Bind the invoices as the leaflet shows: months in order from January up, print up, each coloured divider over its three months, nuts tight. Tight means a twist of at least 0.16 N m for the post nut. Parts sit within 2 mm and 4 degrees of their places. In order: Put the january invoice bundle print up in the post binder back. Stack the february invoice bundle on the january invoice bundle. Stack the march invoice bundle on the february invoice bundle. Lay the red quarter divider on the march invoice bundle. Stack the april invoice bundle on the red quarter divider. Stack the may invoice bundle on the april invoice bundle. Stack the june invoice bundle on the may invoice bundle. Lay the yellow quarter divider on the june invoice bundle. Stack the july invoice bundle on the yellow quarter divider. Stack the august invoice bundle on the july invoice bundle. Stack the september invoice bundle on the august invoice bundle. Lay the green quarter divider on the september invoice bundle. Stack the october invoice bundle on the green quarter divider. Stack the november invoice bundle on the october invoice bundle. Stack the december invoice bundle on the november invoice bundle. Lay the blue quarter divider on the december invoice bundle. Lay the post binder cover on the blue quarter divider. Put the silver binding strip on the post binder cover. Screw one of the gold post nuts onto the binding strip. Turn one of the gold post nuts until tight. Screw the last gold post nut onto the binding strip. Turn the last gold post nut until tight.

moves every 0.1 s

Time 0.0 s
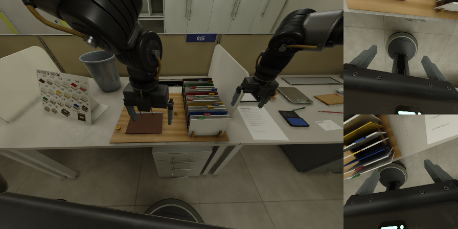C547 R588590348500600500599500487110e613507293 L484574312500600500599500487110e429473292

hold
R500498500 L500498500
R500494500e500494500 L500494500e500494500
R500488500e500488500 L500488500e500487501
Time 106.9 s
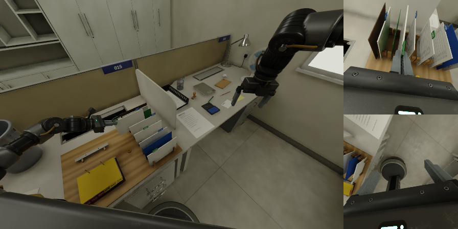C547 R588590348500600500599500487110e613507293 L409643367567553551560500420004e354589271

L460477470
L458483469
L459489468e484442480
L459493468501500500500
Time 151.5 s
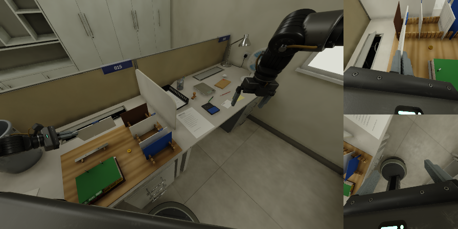C547 R588590348500600500599500487110e614507293 L369635339556550566556536425004e348586233

L508505454516501511500
L509508453516500511500
L511510453515500511500
L513512452515500511500e540525444
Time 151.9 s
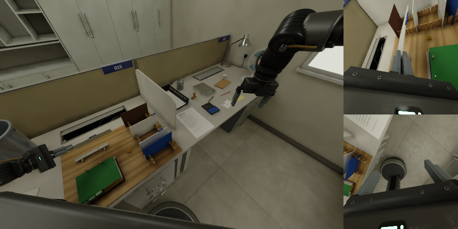C547 R588590348500600500599500487110e614507293 L372638319548543577547561436004e358594207

L514514452516500511500e545524447
L514515454516501511500e545518453
L515517455516501511500e547517460
L515518456516500511500e546514465
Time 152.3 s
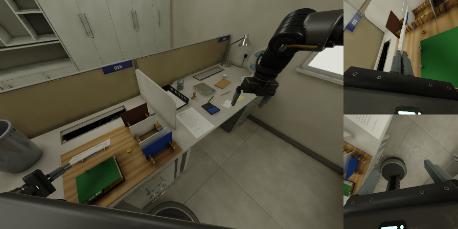C547 R588590348500600500599500487110e613507293 L378644299542531585535581453004e378603186

L515520458515500511500e541507470
L513521462515500511500
L513524465515500511500
L512525469515500512500
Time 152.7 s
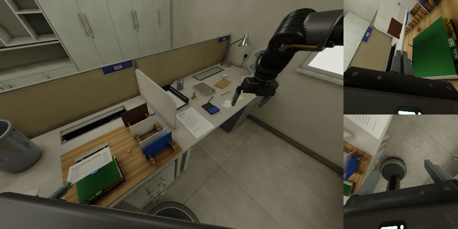C547 R588590348500600500599500487110e613507293 L384654282537518591520594474004e393605175

L510523475514500511500
L508520481512501509500
L505514490507501506500
L502509497
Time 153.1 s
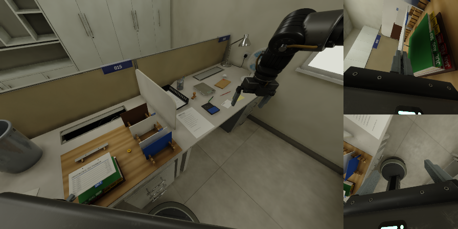C547 R588590348500600500599500487110e613507293 L387662273536507593507599490004e396607175

hold
hold
L501503500501499499500
L501507500502499499500
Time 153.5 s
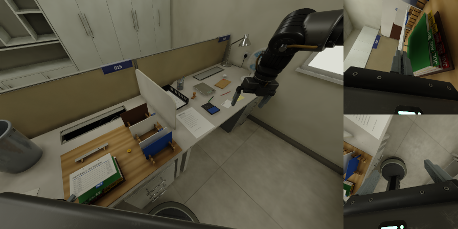C547 R588590348500600500599500487110e613507293 L387664273536507593507599490003e396608176

L501509500
L500509501
L500509500
L500508500
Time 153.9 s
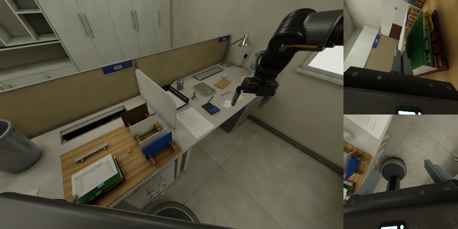C547 R588590348500600500599500487110e614507293 L388668273536506593507599491003e396610178

L500505500
hold
hold
hold
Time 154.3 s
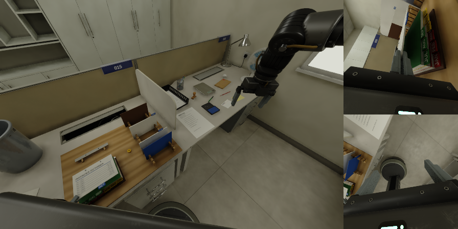C547 R588590348500600500599500487110e613507293 L388669273536506593507599491003e395611179

L500508500500500499500
L500516500499500498500
L500512500
hold
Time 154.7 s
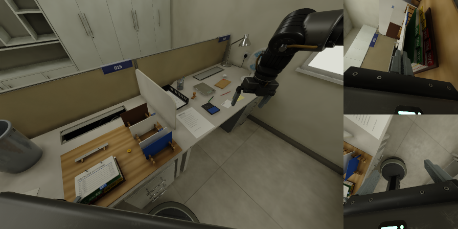C547 R588590348500600500599500487110e614507293 L388674273536506593509599490003e394613181

hold
hold
L500500500500500500513
hold
